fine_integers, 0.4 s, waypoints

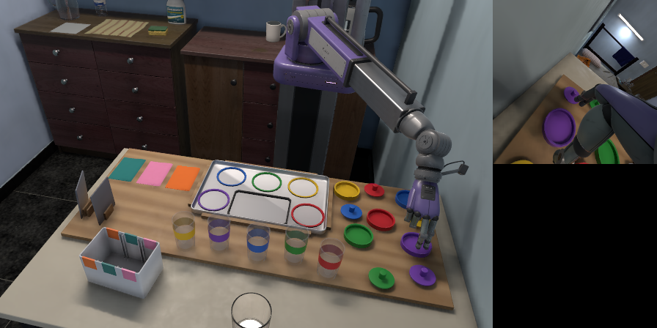R 736 435 914, 0 0 -100, 100 3 0, 93, tips 15 -7 122, 24 101 120, 6 102 123, -9 31 78, -19 32 71. Base. Camera 1564 181 1662, -77 -22 -60, -29 96 2
73647,43536,91383,-21910,-22465,-48,9310,1497,-718,12188,2392,10116,11993,608,10227,12257,-860,3111,7824,-1864,3200,7064,0,0,0

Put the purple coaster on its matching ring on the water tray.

73589,43485,86164,-21910,-22467,-46,9254,1511,-741,12182,2386,10157,12057,606,10222,12237,-865,3139,7813,-1835,3221,7103,-6,-9,0
